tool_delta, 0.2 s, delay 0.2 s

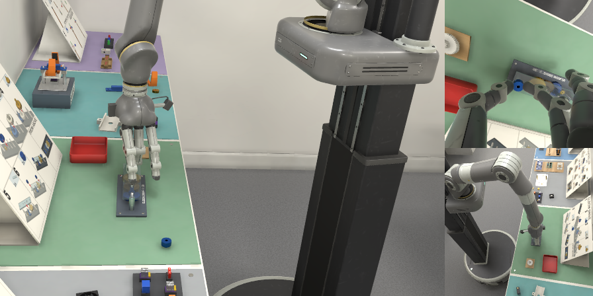R -167 668 1310, 0 100 0, 44 0 -90, 16, tips 0 -22 176, 30 94 176, 0 17 178, -30 94 177. Camera 1502, 4 43 90, 100 -10 0

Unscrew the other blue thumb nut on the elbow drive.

R502499500500500395485t500511496m500484494r500500500
